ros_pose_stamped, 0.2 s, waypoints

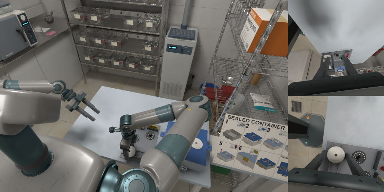R 401 -86 22, 0 0 -100, 100 1 0, 85. L 494 159 158, 1 -71 -70, 100 2 0, 50. Base. Camera -52 -285 912, 71 19 -68, 27 -96 2
right_pose: {position: {x: 0.4012, y: -0.0855, z: 0.0219}, orientation: {x: 0.702, y: 0.712, z: 0.000, w: 0.000}}
right_gripper: {position: 0.0845}
left_pose: {position: {x: 0.4939, y: 0.1592, z: 0.1578}, orientation: {x: 0.646, y: 0.660, z: -0.270, w: 0.274}}
left_gripper: {position: 0.0504}
base: {forward: 0.0000, left: 0.0000, turn_left: 0.000}

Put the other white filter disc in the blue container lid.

right_pose: {position: {x: 0.4013, y: -0.0854, z: 0.0219}, orientation: {x: 0.702, y: 0.712, z: 0.003, w: 0.000}}
right_gripper: {position: 0.0815}
left_pose: {position: {x: 0.4939, y: 0.1588, z: 0.1579}, orientation: {x: 0.648, y: 0.659, z: -0.269, w: 0.271}}
base: {forward: 0.0002, left: 0.0003, turn_left: 0.000}
